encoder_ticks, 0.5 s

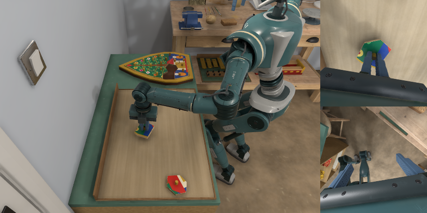R joints -12 122 31 113 -55 91 -144, 356 -323 290, 0 0 -100, 0 -100 0, 110. L joints 97 115 -102 93 -93 84 -75, 213 645 59, 1 0 -100, -80 -60 -1, 11. Torso joints 301. Base. Camera -256 1040 801, 49 -51 -71, -73 -69 0
1906,3436,2403,3339,1421,3084,412,110,3148,3352,888,3106,993,3001,1199,11,301,0,0,2048

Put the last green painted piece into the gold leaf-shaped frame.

1905,3436,2403,3339,1420,3083,412,110,3149,3291,941,3315,997,3069,1526,0,301,0,0,2048
